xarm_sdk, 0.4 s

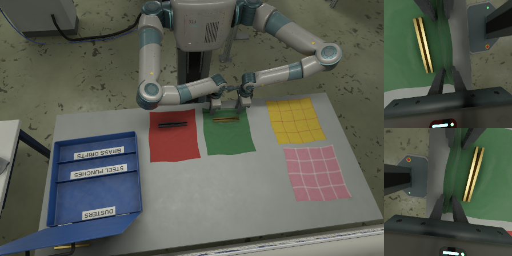R 402 36 893, 0 0 -100, 100 -1 0, 24. L 407 189 893, 0 0 -100, -100 1 0, 24. Base. Camera 1074 -201 2045, -45 9 -89, 12 99 4
right.set_servo_cartesian([402.2, 36.1, 893.1, -179.8, -0.1, 89.4])
right.set_gripper_position(162)
left.set_servo_cartesian([406.7, 189.0, 893.1, 179.8, -0.3, -90.8])
left.set_gripper_position(161)
base.move(0.0, 0.0, 0.0)

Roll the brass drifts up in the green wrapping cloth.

right.set_servo_cartesian([408.2, 36.2, 890.4, -179.7, -0.1, 89.5])
right.set_gripper_position(103)
left.set_servo_cartesian([411.7, 189.9, 890.3, 179.8, -0.3, -90.8])
left.set_gripper_position(109)
base.move(0.1, -0.1, 0.0)
